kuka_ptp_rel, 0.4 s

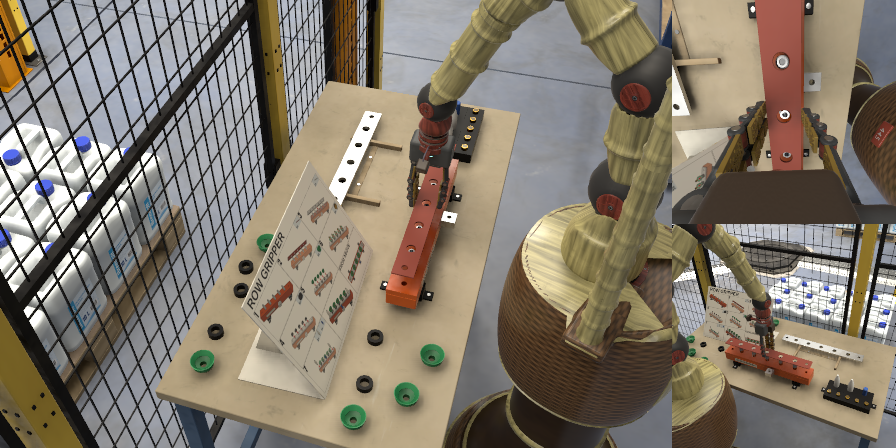R joints 2 6 35 115 0 24 69, 446 -15 964, 1 0 -100, -94 -33 -1, 49. Torso joints 303. Base. Camera -142 1054 2136, 44 -54 -72, -79 -61 -2

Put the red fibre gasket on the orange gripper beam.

PTP_REL {A1 0.01, A2 0.84, A3 0.76, A4 -0.23, A5 -0.02, A6 -1.36, A7 0.02}
GRIP(38.0)
